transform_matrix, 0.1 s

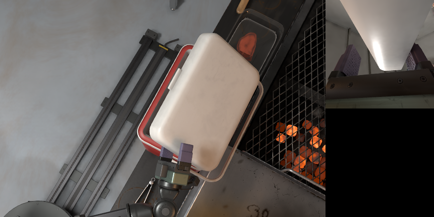R 649 -395 421, 94 32 15, -6 57 -82, 80. Camera 486 -445 1604, 20 12 -97, 50 -86 0
matrix: 0.346 -0.065 0.936 0.649 -0.757 0.570 0.320 -0.395 -0.554 -0.819 0.148 0.421; gripper: 0.080

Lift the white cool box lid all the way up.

matrix: 0.386 -0.043 0.921 0.649 -0.615 0.733 0.291 -0.445 -0.688 -0.679 0.257 0.441
